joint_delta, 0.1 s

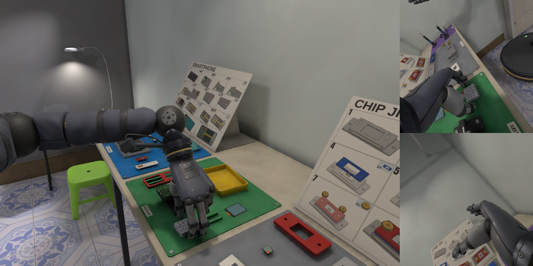R joints 39 45 -41 133 -19 -42 142, 531 -84 284, 52 85 9, 76 -51 41, 96, tips 15 -12 123, 21 106 124, 4 106 125, -13 107 122, -28 104 102. L joints 13 81 -11 98 117 -78 -70, 420 411 20, 1 -1 -100, -24 97 -1, 50, tips 15 -15 124, 24 -79 125, 6 -79 125, -10 -41 61, -21 -40 56. Torso joints 555. Camera 314 -10 406, 28 88 -38, 95 -30 1

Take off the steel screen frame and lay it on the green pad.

L502501501500501498501501t500500500m500500500r500500503l501500502
